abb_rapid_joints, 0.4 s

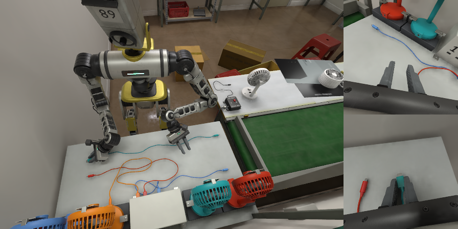R joints -7 8 -20 111 -45 -101 -95, 343 -304 15, 22 -73 -65, -96 -29 0, 16. L joints 7 37 -54 132 -26 -103 -97, 360 222 86, 67 41 -61, 52 -85 0, 27. Torso joints 417. Base. Camera 652 99 885, -55 7 -83, 9 100 2
T_ROB_R: MoveAbsJ [-7.3,8.4,-20.2,111.0,-45.2,-101.0,-95.3], vmax, fine, tool0;
T_ROB_R: g_MoveTo 15.8;
T_ROB_L: MoveAbsJ [6.6,37.2,-53.6,132.4,-26.1,-102.9,-96.6], vmax, fine, tool0;
T_ROB_L: g_MoveTo 27.4;
Set_torso [416.7];
Set_base [0.0,0.0,0.0];

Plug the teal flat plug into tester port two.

T_ROB_R: MoveAbsJ [-7.6,8.9,-20.3,112.4,-44.6,-101.0,-96.4], vmax, fine, tool0;
T_ROB_R: g_MoveTo 0.4;
T_ROB_L: MoveAbsJ [6.9,36.7,-53.0,131.8,-25.7,-103.7,-96.5], vmax, fine, tool0;
Set_base [0.3,0.0,0.0];
